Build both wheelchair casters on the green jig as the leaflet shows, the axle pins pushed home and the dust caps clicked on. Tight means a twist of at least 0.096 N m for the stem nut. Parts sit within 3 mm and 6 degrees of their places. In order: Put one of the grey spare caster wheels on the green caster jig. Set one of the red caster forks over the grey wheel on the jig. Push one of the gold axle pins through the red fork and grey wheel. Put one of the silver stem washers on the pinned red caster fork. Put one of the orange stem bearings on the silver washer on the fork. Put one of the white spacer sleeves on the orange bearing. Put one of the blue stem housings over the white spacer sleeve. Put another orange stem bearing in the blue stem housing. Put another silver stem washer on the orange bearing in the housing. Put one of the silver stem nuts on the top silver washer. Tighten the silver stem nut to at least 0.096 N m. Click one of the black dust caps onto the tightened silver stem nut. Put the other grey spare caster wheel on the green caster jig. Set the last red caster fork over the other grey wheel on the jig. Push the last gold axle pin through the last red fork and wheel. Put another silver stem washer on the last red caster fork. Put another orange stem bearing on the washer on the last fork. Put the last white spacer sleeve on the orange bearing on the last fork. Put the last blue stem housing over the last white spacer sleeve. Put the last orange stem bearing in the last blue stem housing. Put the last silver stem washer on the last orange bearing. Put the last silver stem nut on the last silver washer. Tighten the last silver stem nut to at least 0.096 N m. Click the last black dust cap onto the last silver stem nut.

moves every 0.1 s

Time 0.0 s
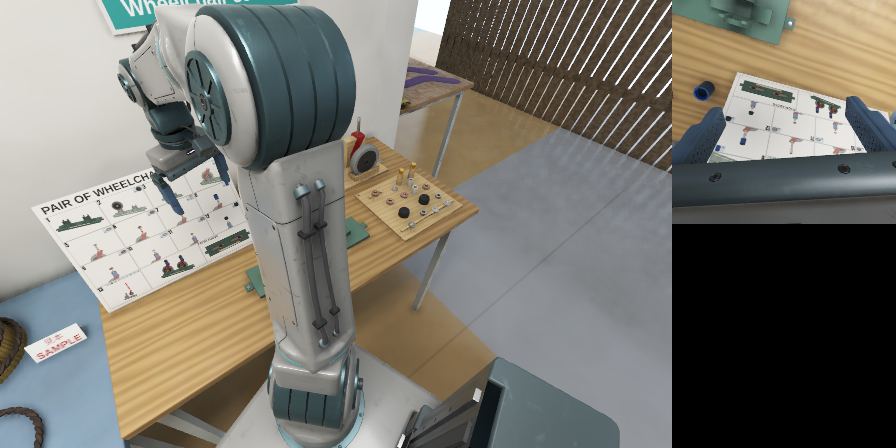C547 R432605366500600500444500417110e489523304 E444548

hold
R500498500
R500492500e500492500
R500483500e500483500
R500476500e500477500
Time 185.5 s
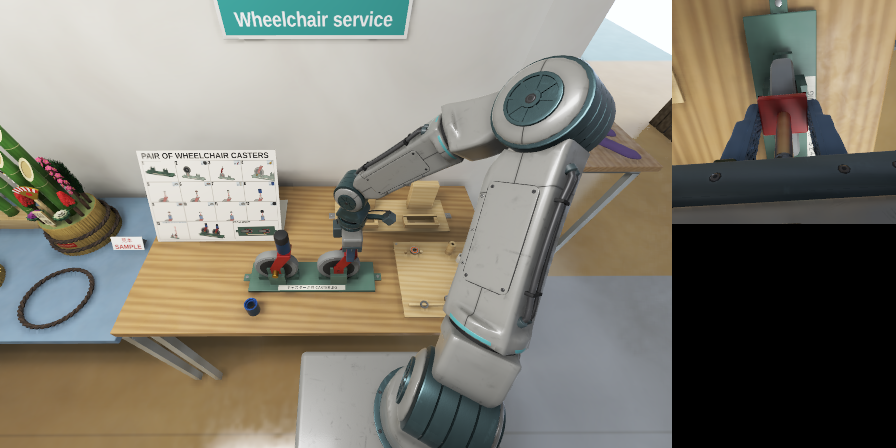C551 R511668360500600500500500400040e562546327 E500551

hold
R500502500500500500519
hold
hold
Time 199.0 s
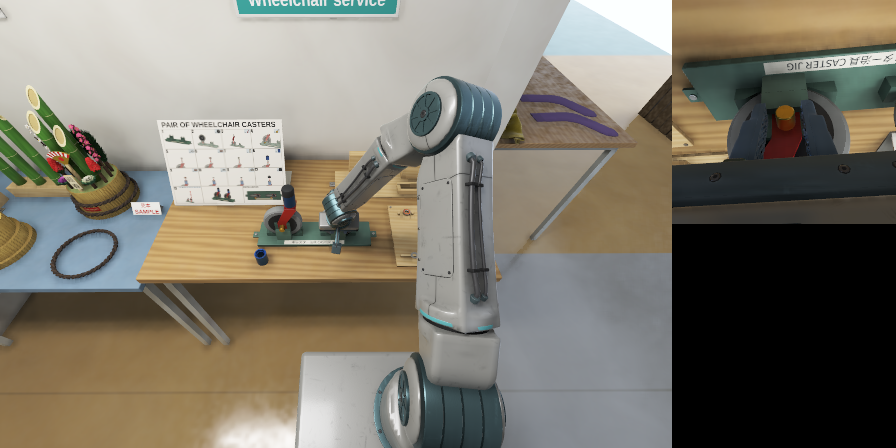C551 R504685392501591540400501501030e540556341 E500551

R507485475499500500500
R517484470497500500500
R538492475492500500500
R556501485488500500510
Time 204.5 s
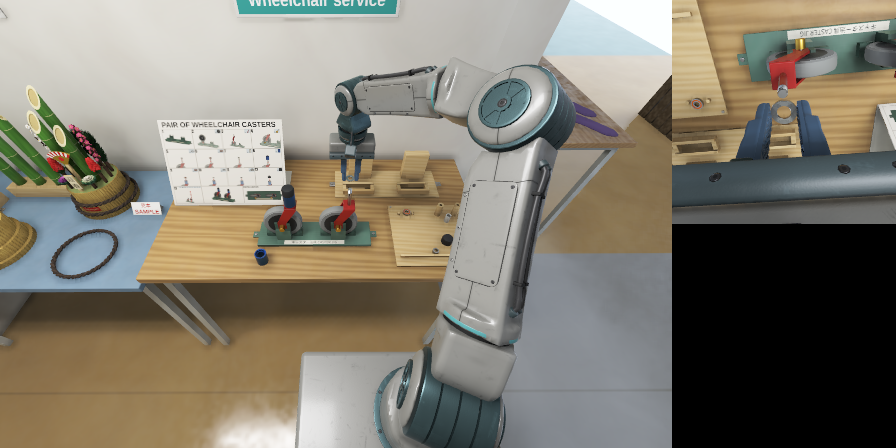C551 R512638402500600499400500501023e558551333 E500551

R500512499
R501519499
R500522500
R500520500
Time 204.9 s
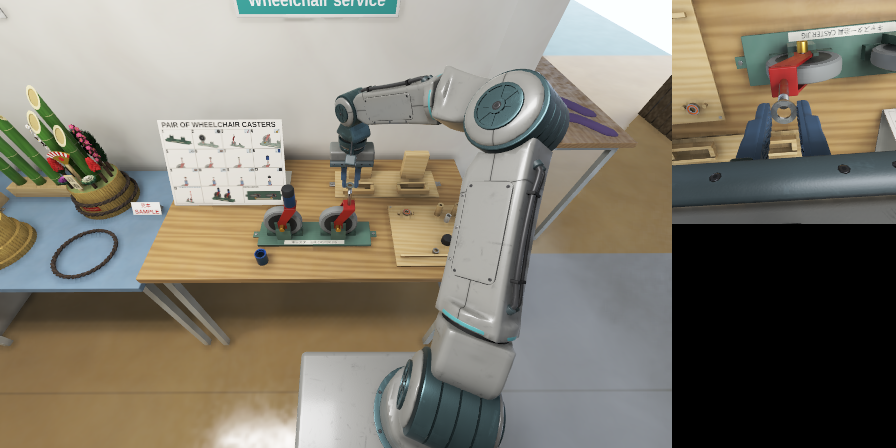C551 R512646402500600499400500501023e558553335 E500551

R500516500501499500500
R500516500
R500522500e502510508
R500529500e502514511
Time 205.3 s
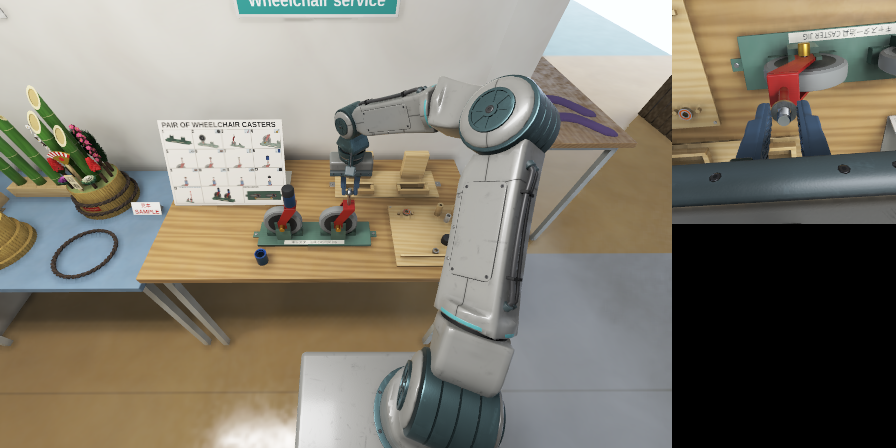C551 R512654402500600500400500500023e558555338 E500551

R500532500
R500527500
R500519499
R500510500
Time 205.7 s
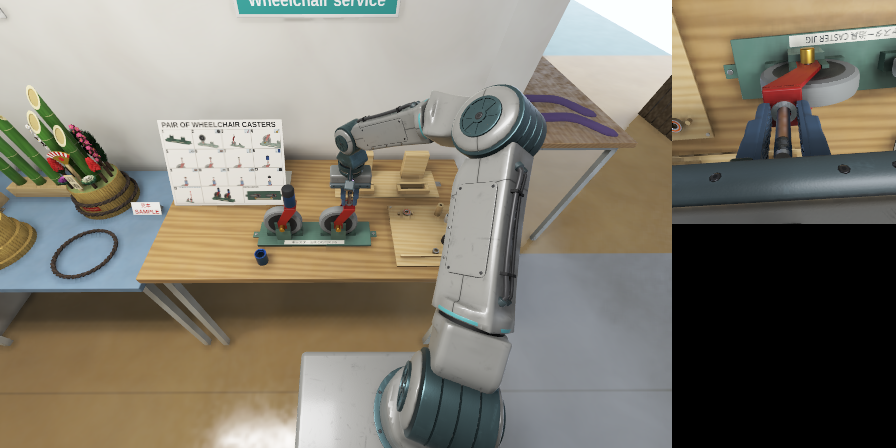C551 R512664402500600500400500500023e558560341 E500551

hold
hold
R500501500500500500515
hold
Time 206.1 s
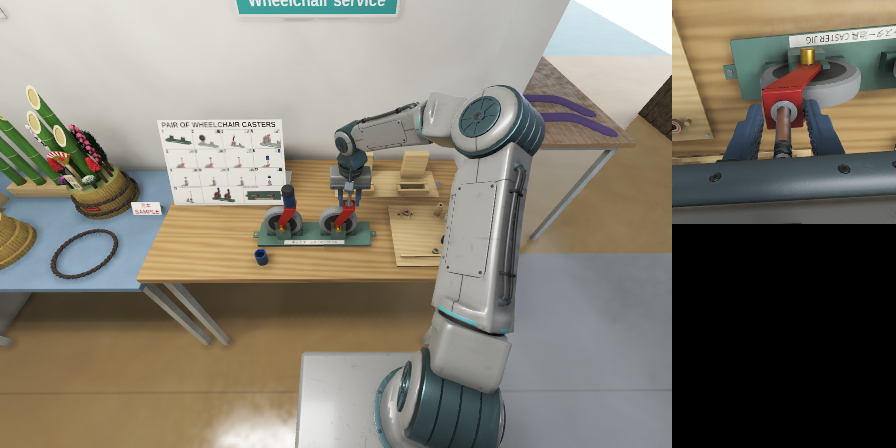C551 R512664402500600500400500500038e558561342 E500551

hold
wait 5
R501499500
hold
hold
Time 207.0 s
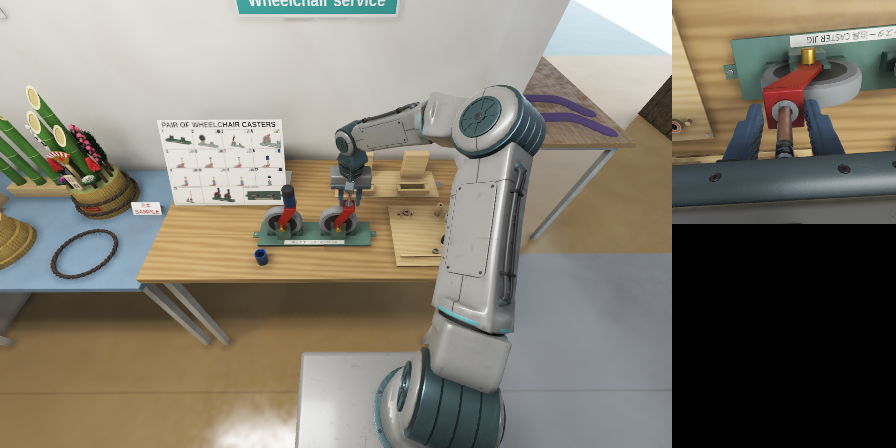C551 R512664402500600500400500500038e558561341 E500551

hold
R500492500
R500482500
R500465501
R501453501e503482486
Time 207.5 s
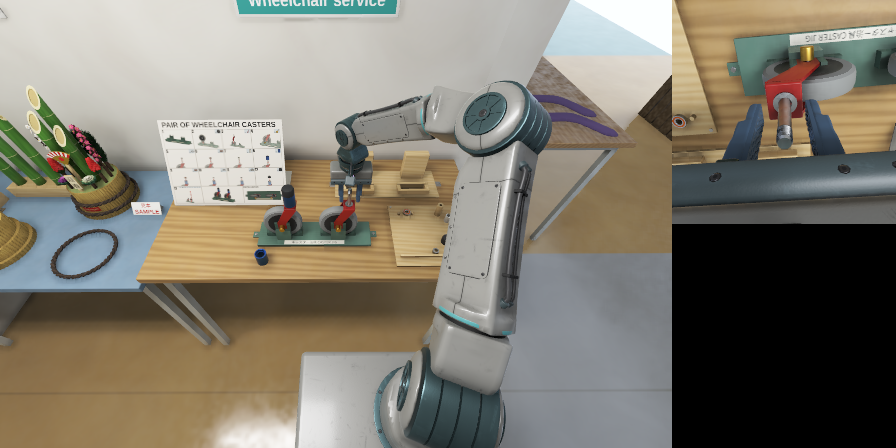C551 R512657402500600500400500500038e558557339 E500551

R508445504500496500500e507483484
R519447507499490500500e512487485
R536457515499480500500e519496490
R551471521500473500506e526506496
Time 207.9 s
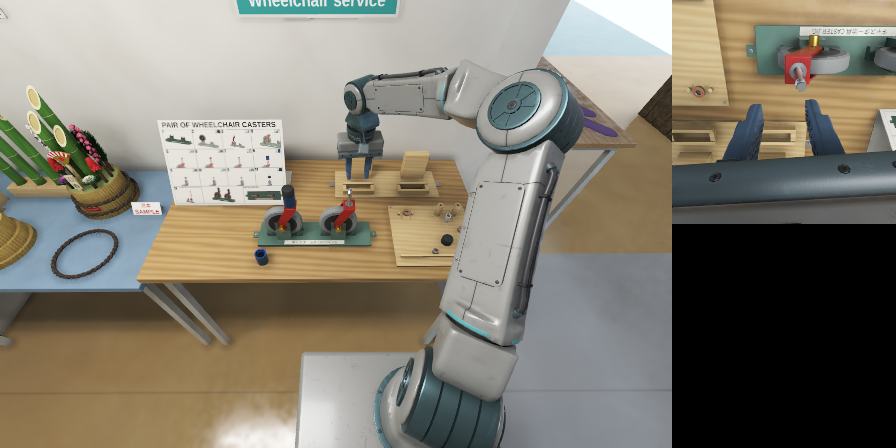C551 R520637405500600500401500486038e563552333 E500551

R561493526500468500500e531517502
R561512526500467500500e531526508
R553533523500470499500e528532513
R544549519500474499500e524536514
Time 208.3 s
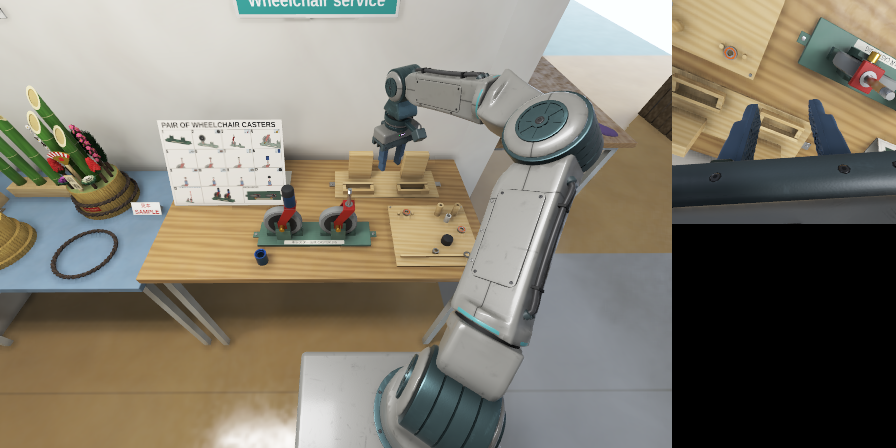C551 R543639414500600500416500446044e575561335 E500551

R537558516500478499500e521539515
R534561515500481500500
R533562514500482500500
R533562513501482500500
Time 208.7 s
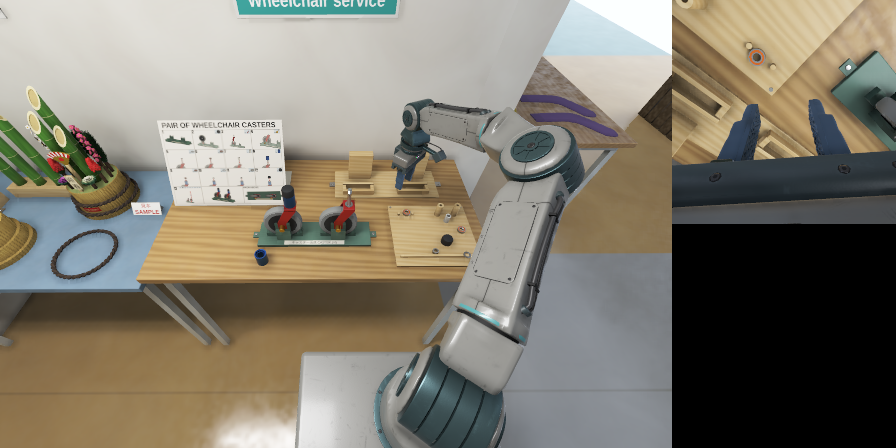C551 R557664420500600499435499424044e582578342 E500551

R527559512501484500500
R522553509500488500500e506539510
R512540505500493499500e504531507
R505527502e502519504
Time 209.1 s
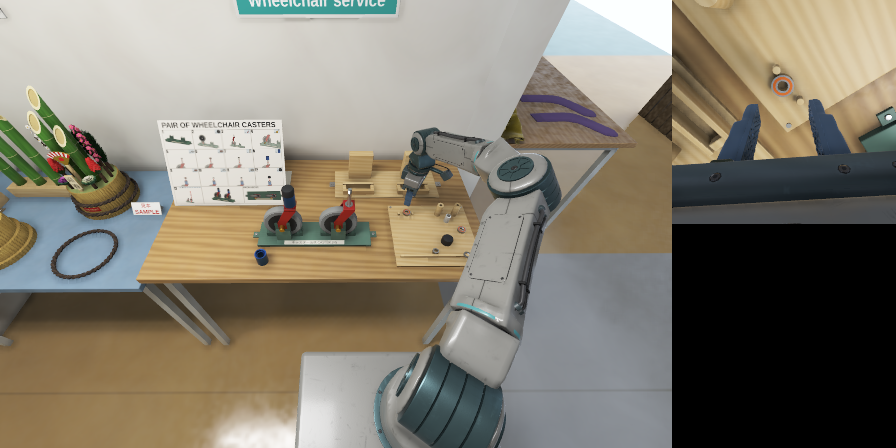C551 R566685424500600498449499414044e585593345 E500551

R501512501
R500504500
hold
hold
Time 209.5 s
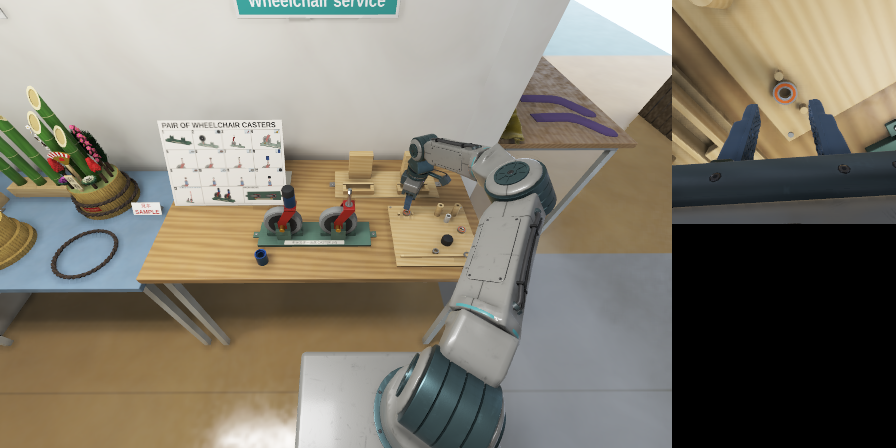C551 R567689424501600499450500414044e585596346 E500551

hold
R500506500
R500514500
R500523499
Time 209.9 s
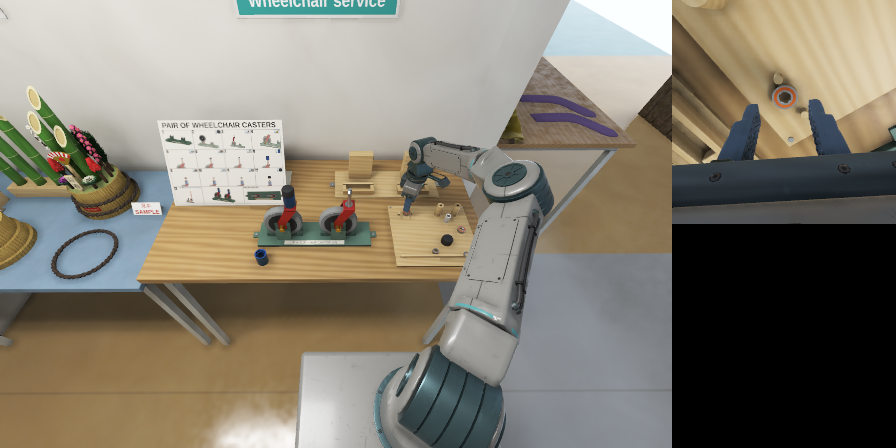C551 R567692424501600499450500414044e585597347 E500551

R500527500
R500524499
R499516500
R500507500
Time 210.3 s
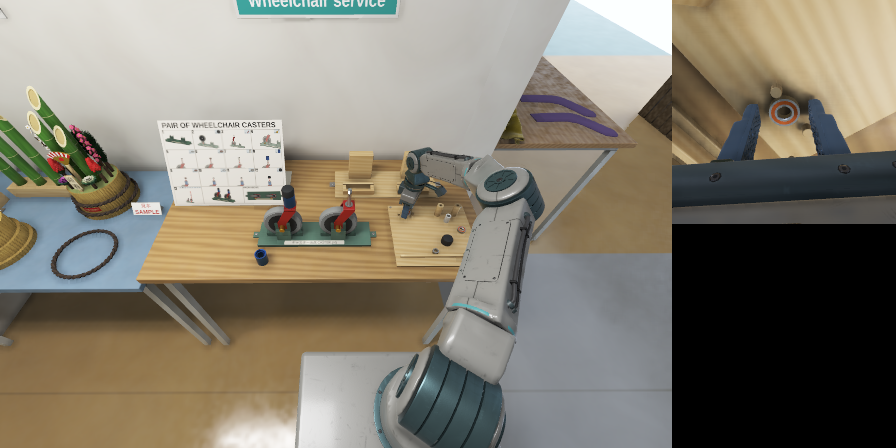C551 R566701424501600499450499414044e584602348 E500551

R500502500
hold
R500499500500500500460
R500500500500500500460
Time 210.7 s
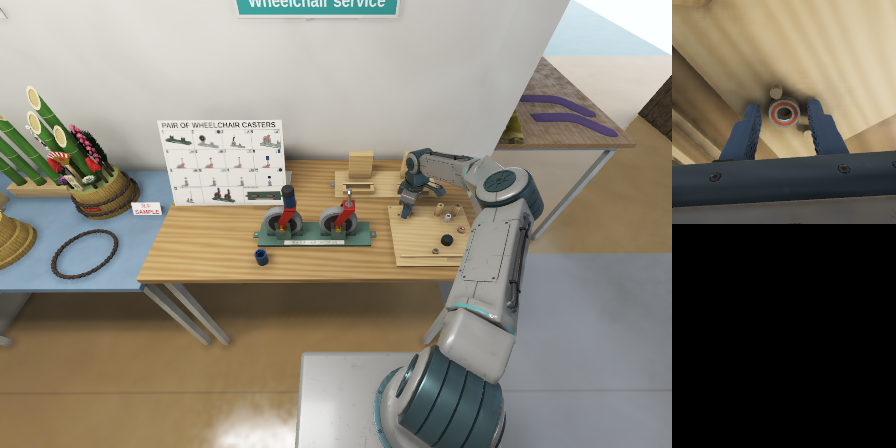C551 R566701424501600499450500414028e584602348 E500551

R500500500500500500460
R500500500500500500490
R500500500500500500490
R500500500500500500490
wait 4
R500493500
R500484500
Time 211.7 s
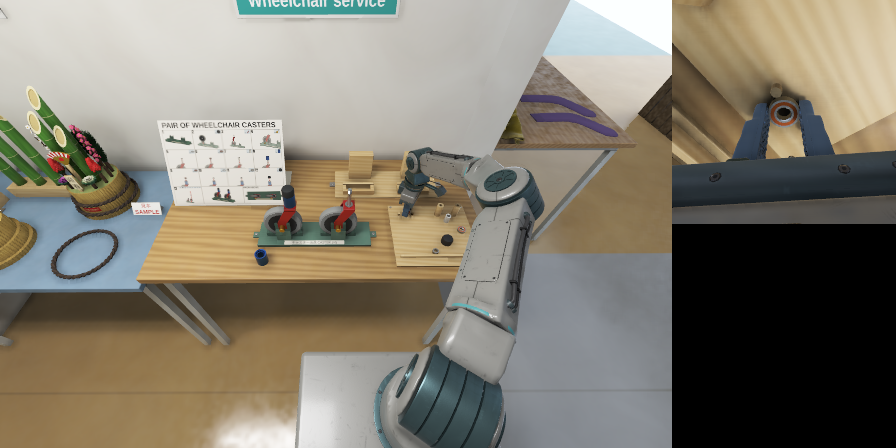C551 R566699424501600499450500414027e584602348 E500551

R498469499e504482494
R495458498
R490450496
R484448494
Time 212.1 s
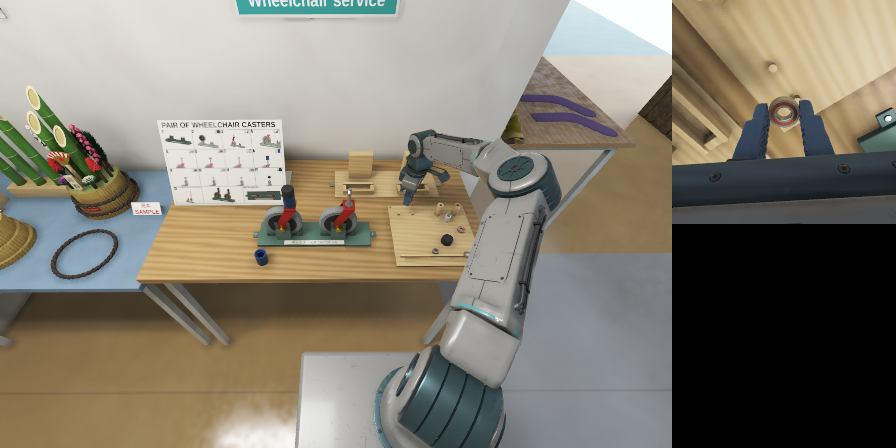C551 R564682423501600499450500414027e585592345 E500551

R477448490
R470449487e494465489
R461453483e491466490
R455457480e488468491
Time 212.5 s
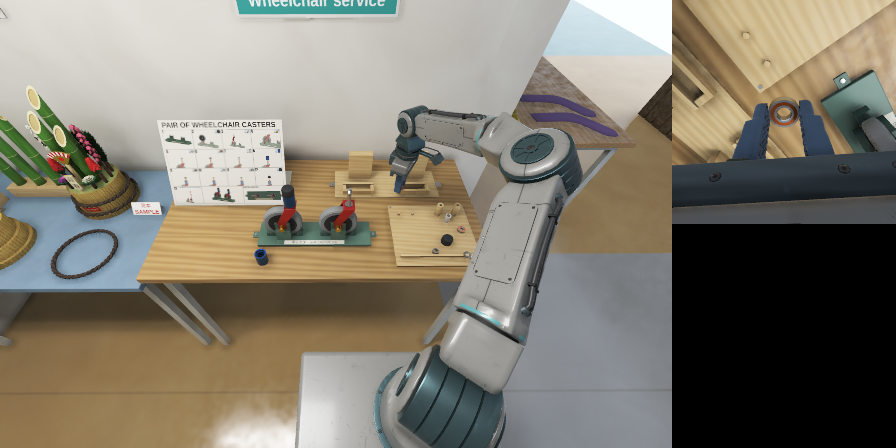C551 R551662418501600500449500414027e582577341 E500551

R450462479
R448465478
R447467477
R447467477e479476494
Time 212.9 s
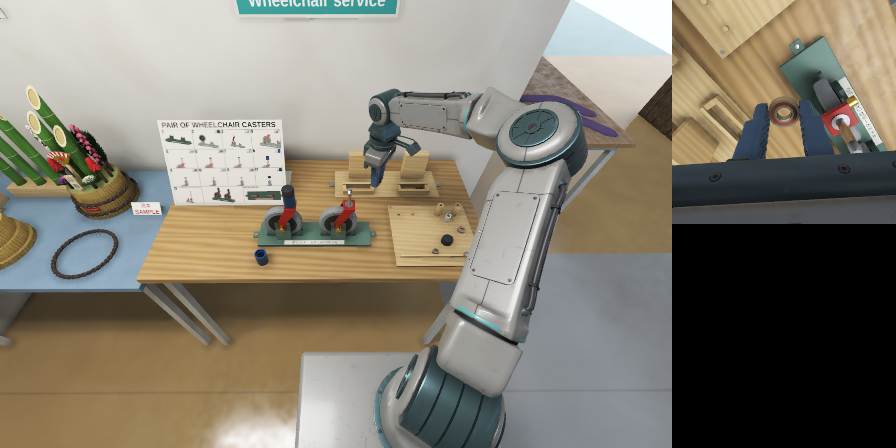C551 R530648409501600500449500414027e574565338 E500551

R451469479e480481495
R457473482
R469480487
R480487491
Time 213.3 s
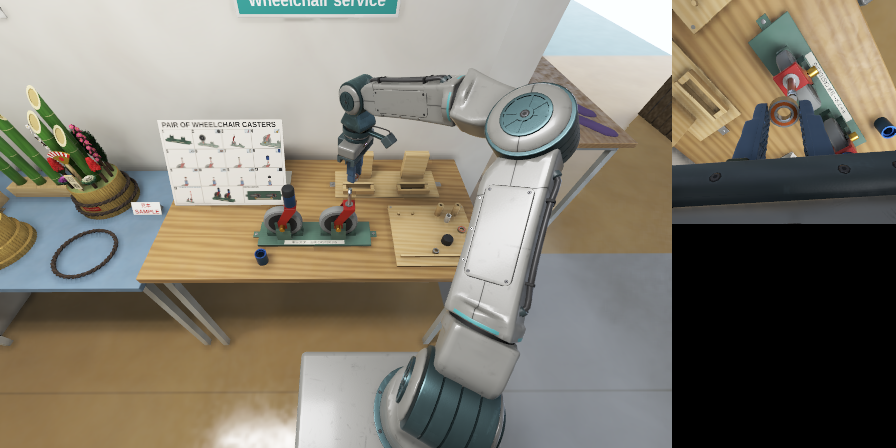C551 R514638403501600499449500414027e567557336 E500551

R492495496
hold
R500500500
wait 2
R499508500
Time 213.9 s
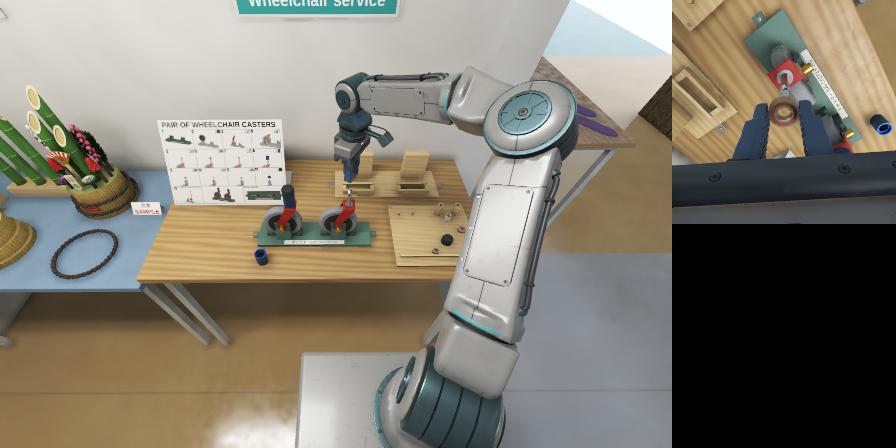C551 R513637402501600499449500414027e565557336 E500551

R499517500
R499524500
R499524500
R500520499
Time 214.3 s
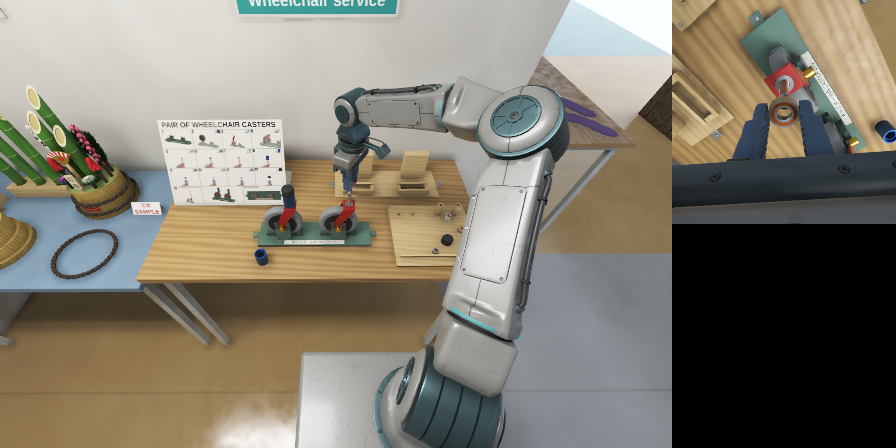C551 R512646402501600499449500414027e565559338 E500551

R500516500e503508505
R500518500e503510506
R500525500e502512508
R500530500
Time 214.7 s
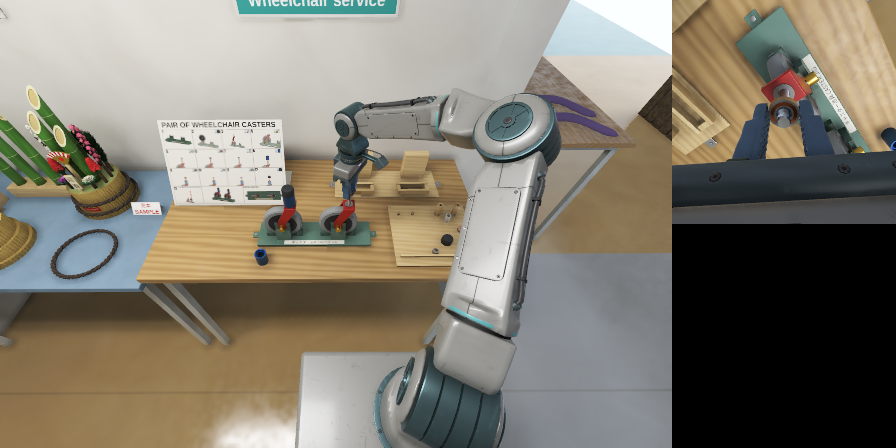C551 R512655402501600499449500414027e566563341 E500551

R500529500
R500523500
R500514500
R500506500
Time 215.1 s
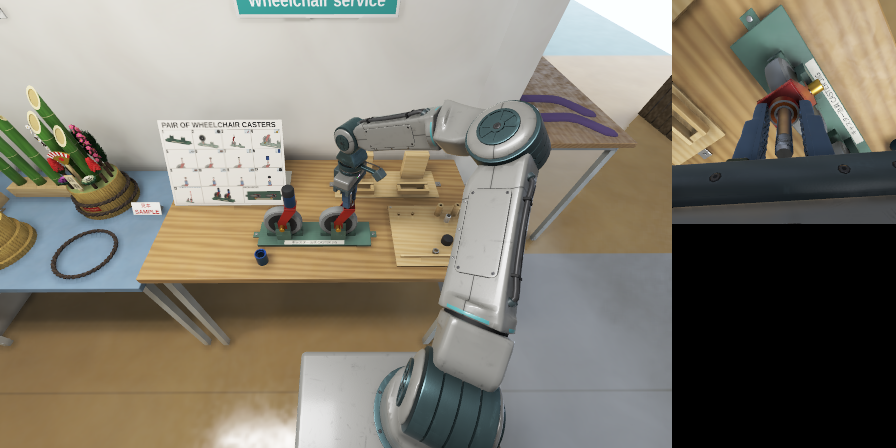C551 R512663402501600499450500414027e565567344 E500551

R500502500
hold
hold
R500501500500500500515
hold
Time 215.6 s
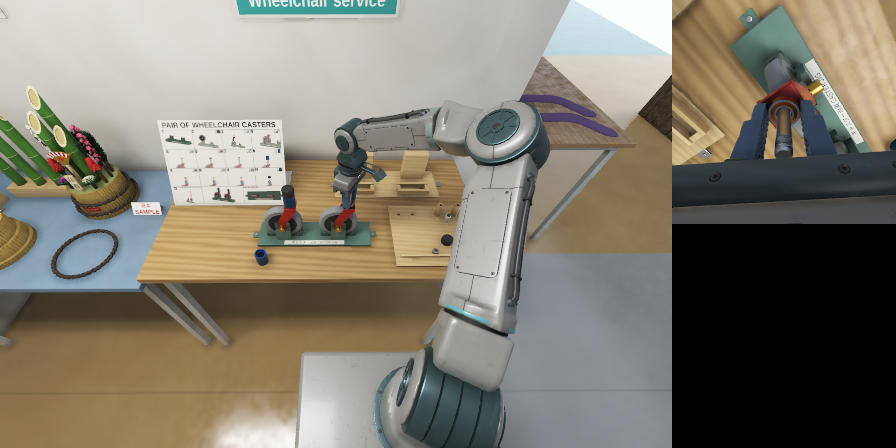C551 R512663402501600499450500414042e565568344 E500551

R500500500
hold
hold
hold
R500492500
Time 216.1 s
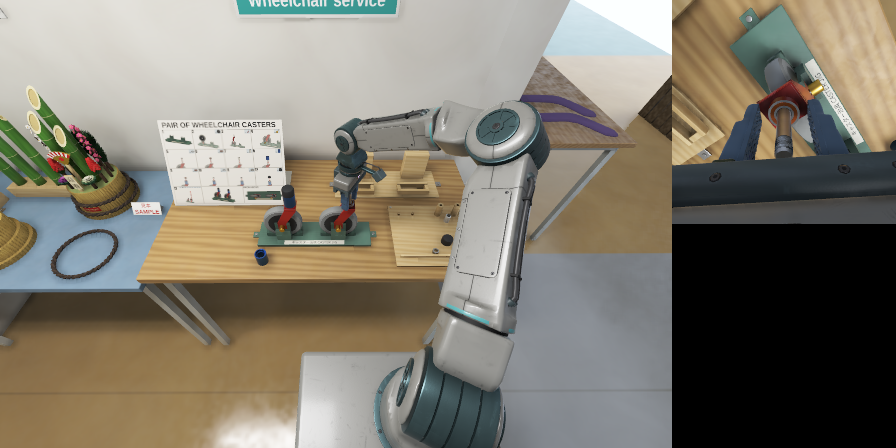C551 R512663402501600499450500414042e565568344 E500551

R500481500
R500464500e502486490
R503452500e503482486
R512447502500498500500e507480483
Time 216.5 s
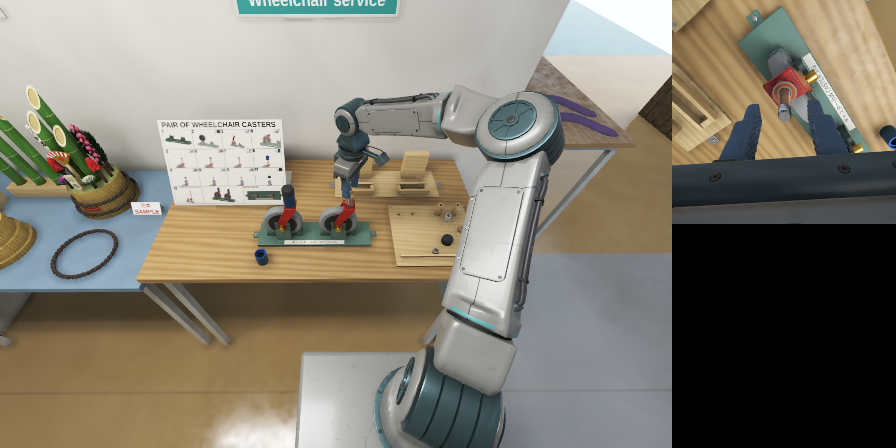C551 R513648402501600499450500414042e566562340 E500551

R525450504500497500500e512481481
R545464507500495500500e522489482
R561480509500493500493e530497483
R570496511500492500500e534505486
